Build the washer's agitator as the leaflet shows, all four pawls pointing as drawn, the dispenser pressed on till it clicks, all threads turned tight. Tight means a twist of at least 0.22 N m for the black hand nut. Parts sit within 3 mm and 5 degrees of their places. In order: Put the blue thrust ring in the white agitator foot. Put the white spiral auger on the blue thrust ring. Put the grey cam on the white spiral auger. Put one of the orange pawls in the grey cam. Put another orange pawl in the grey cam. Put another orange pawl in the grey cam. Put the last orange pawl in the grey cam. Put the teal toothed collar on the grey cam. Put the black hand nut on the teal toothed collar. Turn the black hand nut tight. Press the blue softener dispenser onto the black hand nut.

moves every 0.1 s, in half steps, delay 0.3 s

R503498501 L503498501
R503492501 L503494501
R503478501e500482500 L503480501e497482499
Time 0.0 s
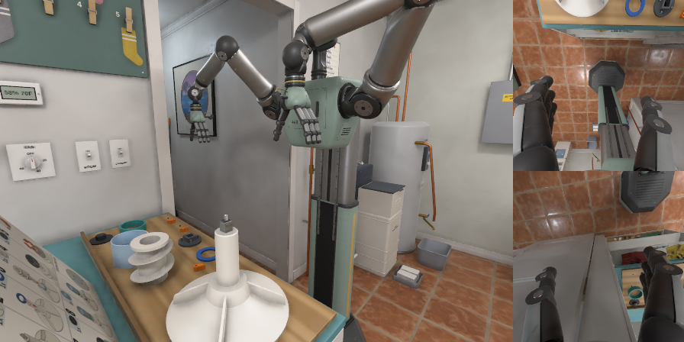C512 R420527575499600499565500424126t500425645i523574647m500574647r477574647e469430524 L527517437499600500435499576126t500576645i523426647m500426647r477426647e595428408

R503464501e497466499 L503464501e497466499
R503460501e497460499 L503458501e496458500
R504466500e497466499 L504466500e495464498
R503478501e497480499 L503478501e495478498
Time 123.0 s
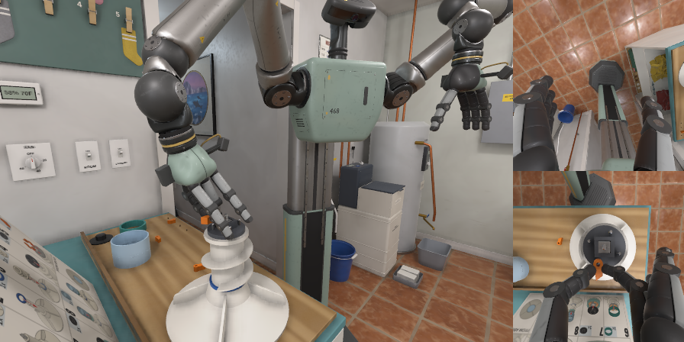C512 R475550365522594526576500435006t500488644i523588640m500511646r477582644e497426391 L632508413500600499404500471126t500576645i523426647m500426647r477426647e686419463

hold
R501502502
R501508502
R502510504
R502512504
R500514504
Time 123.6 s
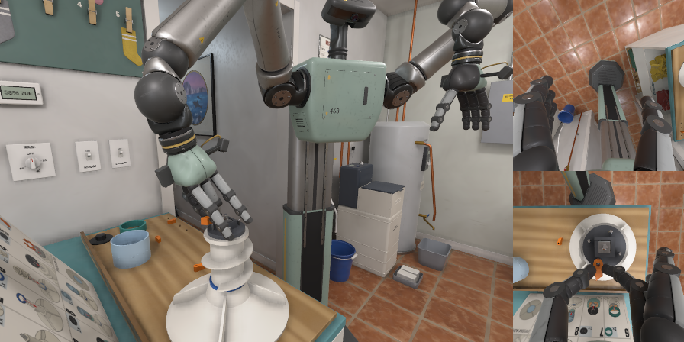C512 R475550365522594526576500435006t500488644i523588640m500511646r477582644e497427391 L632508413500600499404500471126t500576645i523426647m500426647r477426647e686419463

R500512504
R501506502
hold
hold
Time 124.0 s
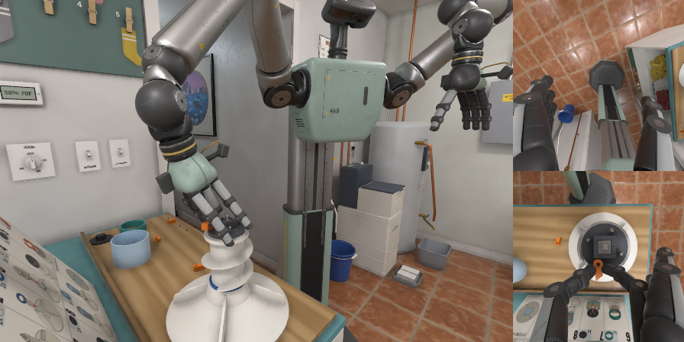C512 R475554365523594526576500435006t500488644i523588640m500511646r477582644e497429390 L632508413500600499404500471126t500576645i523426647m500426647r477426647e686419463

R502498504t500508497m500486494r500499500
Rt500503499m500495498
Rt500499500m500501500r500501500
Rr500501500
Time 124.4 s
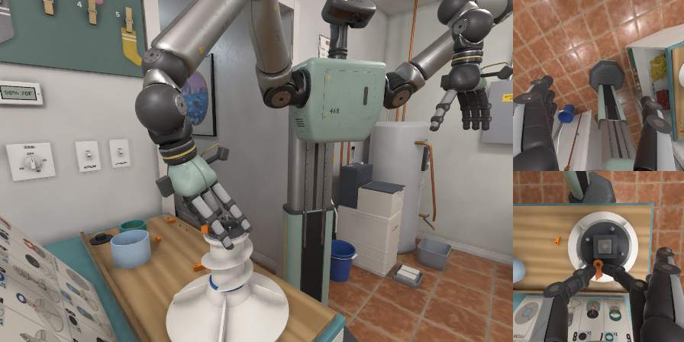C512 R475554365523594526576500435006t500488644i523588640m500511646r477582644e496429389 L632508413500600499404500471126t500576645i523426647m500426647r477426647e686419463

Rt500499500
Rm500501500
Rt500497500m500503500
Rt500492500i500505497m500507500r500507496
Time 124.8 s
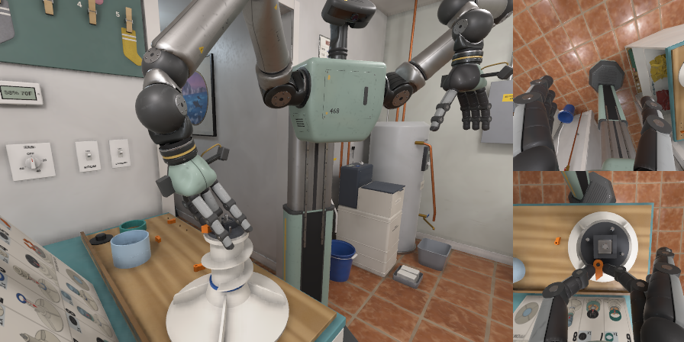C512 R475554365522594526576500435009t500486645i523588640m500513646r477583644e496429389 L632508413500600499404500471126t500576645i523426647m500426647r477426647e686419463

Ri500506496r500511493
Ri500511492r500511493
Rr500510493
Ri500507494m500501500r500508493
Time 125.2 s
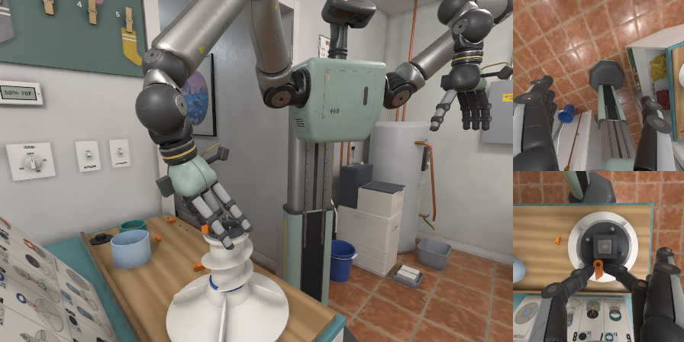C512 R475555365522594526576500435015t500483645i523589640m500516646r477584643e497429389 L632508413500600499404500471126t500576645i523426647m500426647r477426647e686419463

hold
Rr500504497
Ri500504496
hold
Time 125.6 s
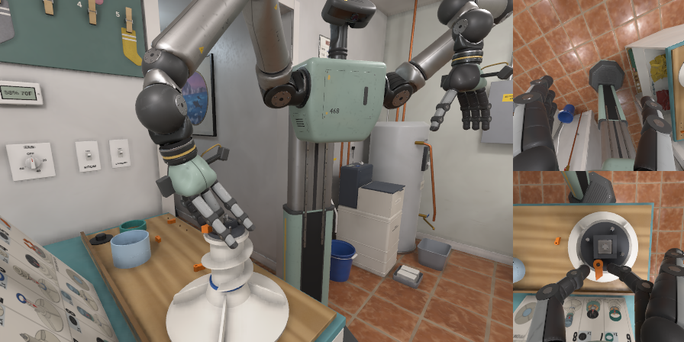C512 R475555365522594526576500435025t500478645i523598634m500520646r477597634e497429389 L632508413500600499404500471126t500576645i523426647m500426647r477426647e686419463

R501498502i500503498r500504496
R503498492r500504496
R507500482i500504496
R513500479i500503497r500502498
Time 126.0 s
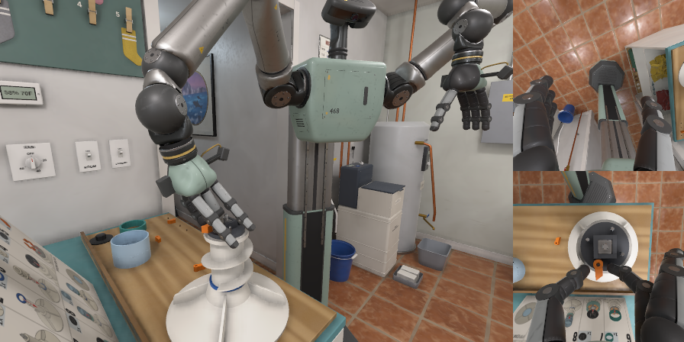C512 R475555365522594526576500435025t500478645i523598633m500521646r477599633e497429389 L632508413500600499404500471126t500576645i523426647m500426647r477426647e686419463

R517498480
R519498483e510508492
R521498487r500505495e515510489
R520498490e516510491
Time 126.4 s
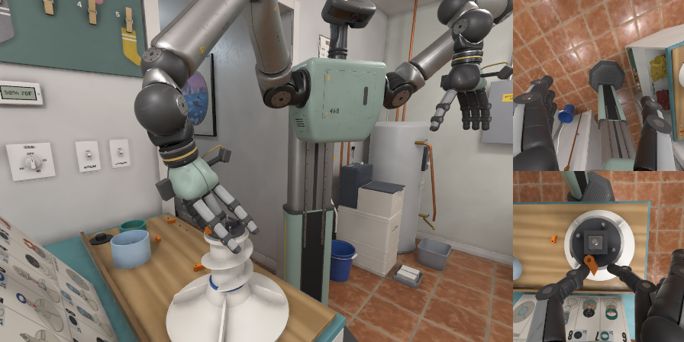C512 R476555361522594526576500435025t500478645i523602630m500521646r477598634e496431389 L632508413500600499404500471126t500576645i523426647m500426647r477426647e686419463

R517498493e512510493
R509498496e507506495
Re501504497
hold
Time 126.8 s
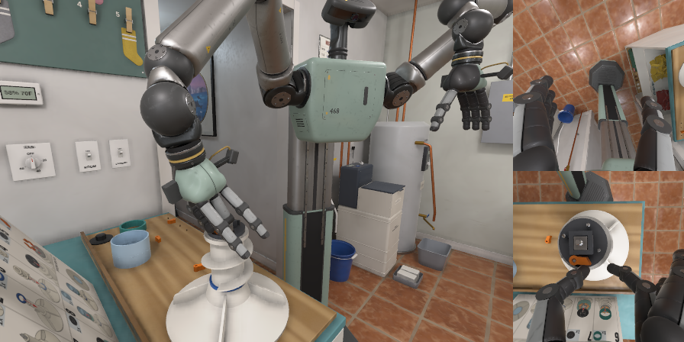C512 R480555358522594526576500435025t500478645i523602629m500521646r477597634e499432387 L632508413500600499404500471126t500576645i523426647m500426647r477426647e686419463

hold
R502496504
hold
hold
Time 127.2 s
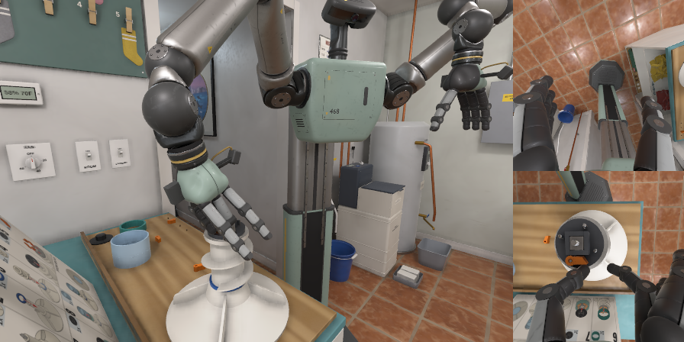C512 R481555357522594526576500435025t500478645i523602629m500521646r477598634e500432387 L632508413500600499404500471126t500576645i523426647m500426647r477426647e686419463

hold
R495484498e503502497
R487470495t500499500m500501500e506498500
R476462510497494499500e507490506
R466464532493486499500e507480512
R451478560490474498500
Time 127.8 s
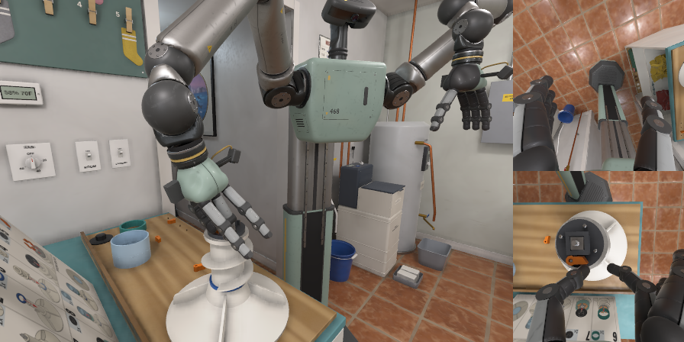C512 R480554357522594526576500434025t500478645i523602629m500521646r477598634e500432387 L632508413500600499404500471126t500576645i523426647m500426647r477426647e686419463

R442494583488468496500
R438502591488468498500
R437506592488468498500
R436514590490470498500
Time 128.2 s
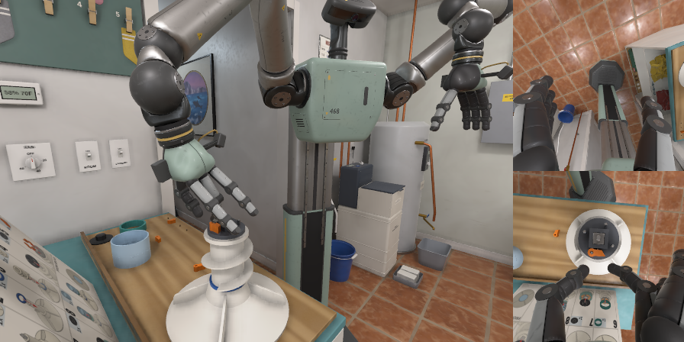C512 R473547363521595524582496443027t500477645i523602629m500522646r477598634e503428389 L632508412500600499404500471126t500576645i523426647m500426647r477426647e686419463

R436522590491472499500
R439528588489464500500
R441536588487456499500
R442542585487454499500
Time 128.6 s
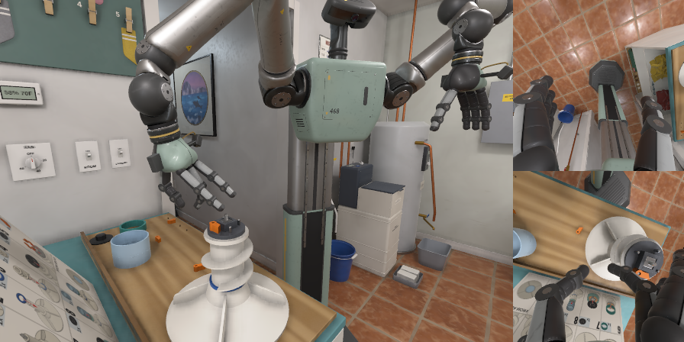C512 R459549382518597519593490464027t500477645i523602629m500522646r477598634e503430388 L632508413500600499404500471126t500576645i523426647m500426647r477426647e686419463

R444548584487456501500
R443550582487458501500e438550496
R445550580488460503500e429548506
R445552582488462503500
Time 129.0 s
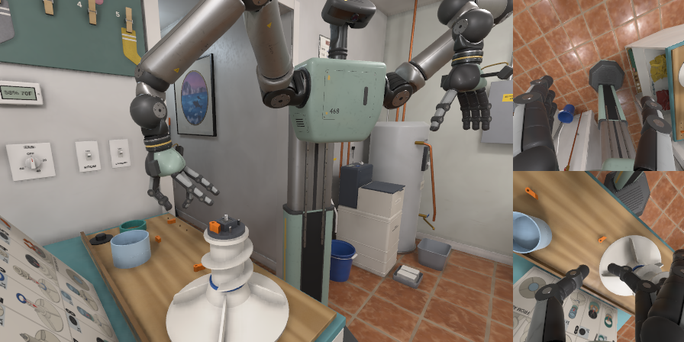C512 R446557400513598514599488495027t500477645i523602629m500522646r477598634e495438385 L632508413500600499404500471126t500576645i523426647m500426647r477426647e686419463

R445550582490462502500
R445550582491462504500
R447550581491462504500
R447550581491462504500
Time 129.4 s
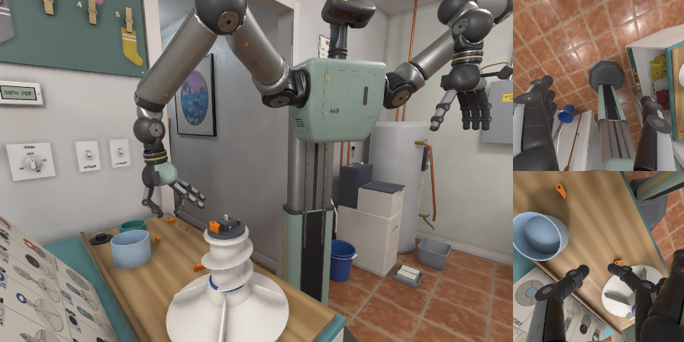C512 R433569417508599509596490526027t500477645i523602629m500522646r477598634e479450386 L632508413500600499404500471126t500576645i523426647m500426647r477426647e686419463

R448548578492464506500
R451546575492466508500
R459540563493470505500
R475540539495482504500
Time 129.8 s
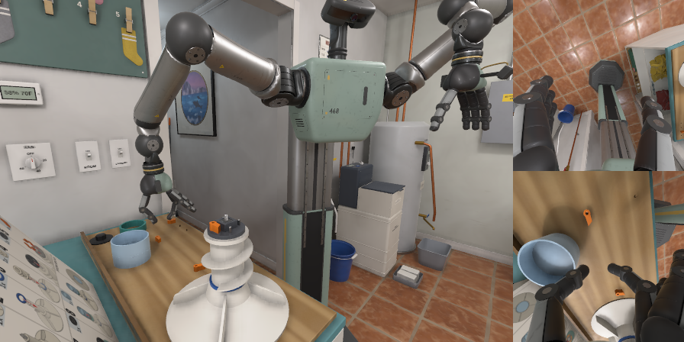C512 R421580434504600504585494553027t500477645i523602629m500522646r477598634e461462393 L632508413500600499404499471126t500576645i523426647m500426647r477426647e686419463

R490538517499494503500
R499524507
hold
R503498501
